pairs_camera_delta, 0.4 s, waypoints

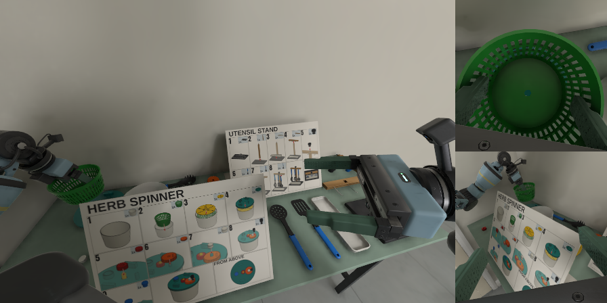R 145 59 268, -90 4 43, 34 -57 75, 110. L -513 103 545, 6 57 82, 98 10 -14, 99. Base. Head 21 34. Camera 546, 0 -83 -56

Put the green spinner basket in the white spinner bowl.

R: position x=+2 y=+0 z=-1 rotation rx=+0.0 ry=+0.0 rz=+0.1 | L: position x=+2 y=-1 z=-1 rotation rx=+0.1 ry=+0.0 rz=+0.1 grip=+3 | base forward=+0 left=-1 turn_left=+0.0
